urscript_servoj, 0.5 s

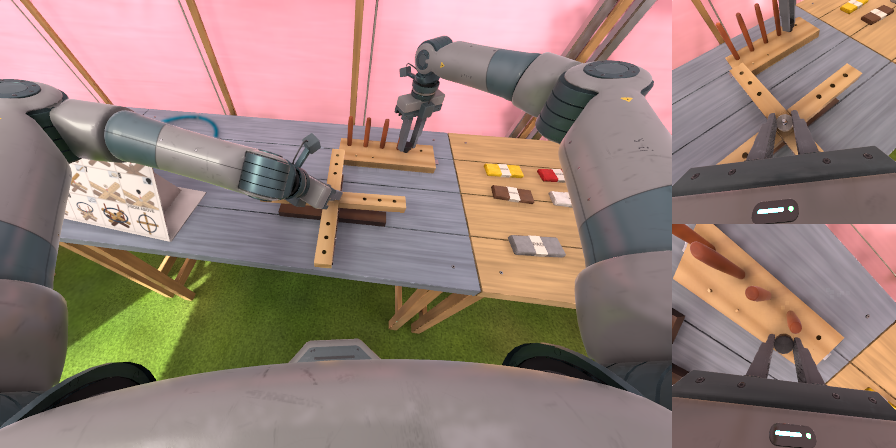R joints 91 28 -100 59 -84 82 11, 773 -269 76, 0 0 -100, 34 -94 0, 34. L joints 91 31 -105 133 -142 64 78, 545 -10 111, 51 -44 -74, -65 -76 0, 28. Torso joints 665. Base. Camera 127 -3 578, 56 -2 -83, -4 -100 0
servoj([1.5882, 0.4833, -1.7512, 1.0243, -1.4689, 1.4279, 0.1851]) # right
rq_move(187) # right
servoj([1.5812, 0.5329, -1.8404, 2.3270, -2.4836, 1.1154, 1.3566]) # left
rq_move(198) # left
set_torso([0.665])
set_base([0.000, 0.000, 0.0000])

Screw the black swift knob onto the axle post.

servoj([1.5924, 0.4888, -1.7506, 1.0495, -1.4699, 1.4300, 0.1697]) # right
rq_move(255) # right
servoj([1.5943, 0.5407, -1.8336, 2.3465, -2.4688, 1.1244, 1.3594]) # left
rq_move(154) # left
set_base([0.000, 0.000, 0.0002])
